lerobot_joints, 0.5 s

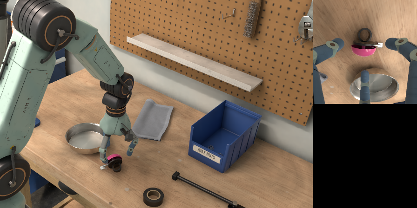R joints -41 9 126 -9 39 -126, 262 238 950, -1 -1 -100, -99 11 1, 78, tips 0 -47 147, 41 23 147, -41 24 147. Torso joints 256. Camera 199 -787 1786, 15 83 -53, 99 -13 8
{"j1.pos": -41.1, "j2.pos": 8.8, "j3.pos": 126.4, "j4.pos": -9.3, "j5.pos": 39.0, "j6.pos": -125.7, "grip.pos": 55, "thumb_x.pos": 0.0, "thumb_y.pos": -47.3, "thumb_z.pos": 146.6, "index_x.pos": 40.8, "index_y.pos": 23.5, "index_z.pos": 147.1, "middle_x.pos": -40.6, "middle_y.pos": 23.5, "middle_z.pos": 146.8, "t1.pos": 255.5}

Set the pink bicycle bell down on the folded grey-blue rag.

{"j1.pos": -40.4, "j2.pos": 14.0, "j3.pos": 127.5, "j4.pos": -10.6, "j5.pos": 32.7, "j6.pos": -124.5, "grip.pos": 55, "thumb_x.pos": 0.0, "thumb_y.pos": -47.4, "thumb_z.pos": 146.6, "index_x.pos": 41.1, "index_y.pos": 23.5, "index_z.pos": 147.1, "middle_x.pos": -41.0, "middle_y.pos": 23.6, "middle_z.pos": 146.8, "t1.pos": 255.6}
